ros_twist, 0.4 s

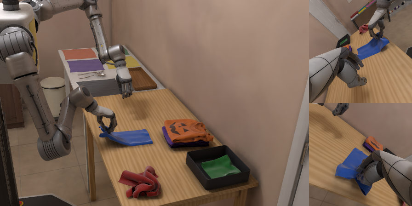R 422 -34 847, 5 0 -100, 100 0 5, 0, tips 18 48 132, 24 63 135, 7 62 135, -11 58 131. L 538 200 923, 0 0 -100, -26 97 0, 35, tips 14 -25 134, 25 -77 135, 6 -76 135, -12 -77 131. Base. Camera 263 -1555 1747, 23 87 -44, 97 -23 4

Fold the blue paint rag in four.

right_twist: {linear: {x: -0.003, y: 0.000, z: 0.015}, angular: {x: 0.00, y: 0.01, z: 0.00}}
right_gripper: {position: 0.000}
right_thumb: {thumb_x: 0.000, thumb_y: 0.000, thumb_z: 0.000}
right_index: {index_x: -0.001, index_y: -0.003, index_z: -0.002}
right_middle: {middle_x: 0.000, middle_y: 0.000, middle_z: 0.000}
right_ring: {ring_x: 0.000, ring_y: 0.000, ring_z: 0.000}
left_twist: {linear: {x: 0.000, y: 0.000, z: 0.000}, angular: {x: 0.00, y: 0.00, z: 0.00}}
left_gripper: {position: 0.035}
left_thumb: {thumb_x: 0.000, thumb_y: 0.000, thumb_z: 0.000}
left_index: {index_x: 0.000, index_y: 0.000, index_z: 0.000}
left_middle: {middle_x: 0.000, middle_y: 0.000, middle_z: 0.000}
left_ring: {ring_x: 0.000, ring_y: 0.000, ring_z: 0.000}
cmd_vel: {linear: {x: 0.000, y: 0.000}, angular: {z: 0.000}}
